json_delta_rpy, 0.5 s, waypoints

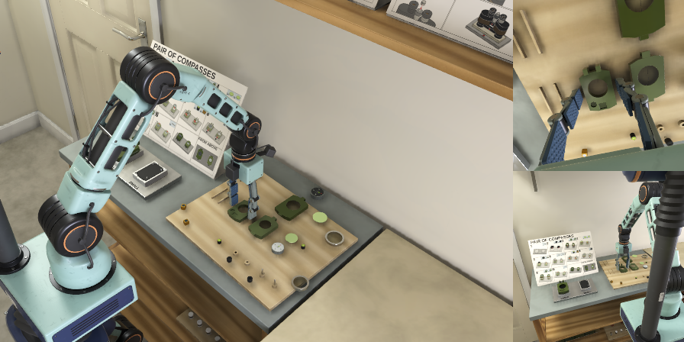R 504 -26 39, -1 0 -100, 0 -100 0, 63. Base. Camera -271 -859 1147, 53 54 -65, 72 -69 2

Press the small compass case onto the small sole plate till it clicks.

{"arm": {"position": {"x": 0.3, "y": -0.2, "z": -3.7}, "rotation": {"roll": 0.0, "pitch": -0.1, "yaw": 0.0}, "grip": 0.29}, "base": {"forward": -0.1, "left": -0.1, "turn_left": 0.0}}
